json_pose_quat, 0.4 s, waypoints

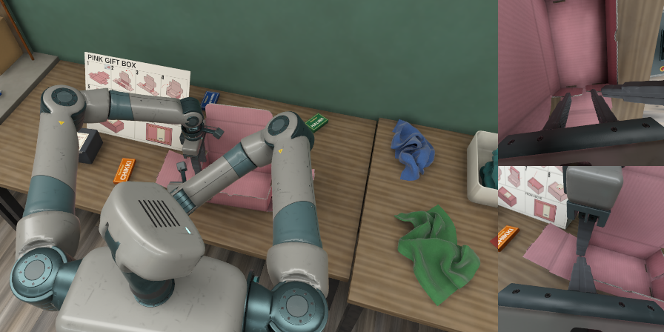R 582 110 866, 74 10 -67, 13 -99 0, 0. L 646 117 863, 2 1 -100, -100 0 -2, 49. Base. Camera -183 -219 1972, 60 12 -79, 16 -99 -3
{"right": {"position": [0.582, 0.110, 0.866], "rotation": [0.026, -0.911, -0.060, -0.408], "gripper": 0.000}, "left": {"position": [0.646, 0.117, 0.863], "rotation": [0.009, -0.706, 0.708, -0.006], "gripper": 0.049}, "base": [0.000, 0.000, 0.000]}

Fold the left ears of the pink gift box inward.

{"right": {"position": [0.579, 0.109, 0.870], "rotation": [0.023, -0.911, -0.061, -0.407]}, "left": {"position": [0.643, 0.117, 0.852], "rotation": [0.019, -0.708, 0.706, -0.018]}}
